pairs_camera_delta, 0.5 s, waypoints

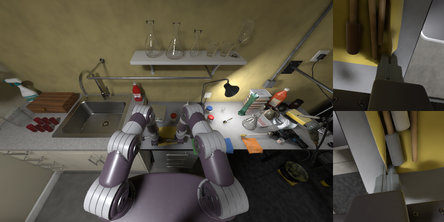R 106 271 946, 0 67 75, -1 -75 66, 2. L -89 281 937, 0 66 75, 1 75 -66, 2. Base. Head 0 48. Camera 1698, 0 -67 -74

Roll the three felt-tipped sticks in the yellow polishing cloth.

R: position x=+0 y=-11 z=-6 rotation rx=-2.4 ry=+0.0 rz=+0.0 grip=-2 | L: position x=-1 y=-11 z=-6 rotation rx=-2.5 ry=+0.0 rz=+0.0 grip=-1 | base forward=+0 left=+0 turn_left=+0.0
